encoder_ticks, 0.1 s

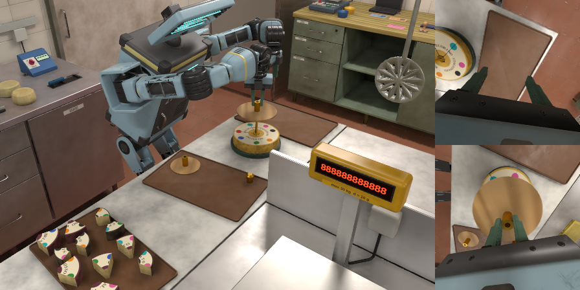R joints 127 3 -89 80 104 -95 141, 469 51 214, 0 -1 -100, 90 44 0, 23. L joints 127 65 -85 119 104 -102 55, 406 311 211, 0 0 -100, 1 100 0, 81. Torso joints 444. Base. Camera 1150 -1347 1003, -45 71 -54, 85 53 -1
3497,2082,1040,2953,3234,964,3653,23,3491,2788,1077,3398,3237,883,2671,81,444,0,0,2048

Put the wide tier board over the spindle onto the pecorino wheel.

3497,2068,1042,2953,3231,968,3665,13,3491,2788,1077,3398,3237,883,2671,81,444,0,0,2048
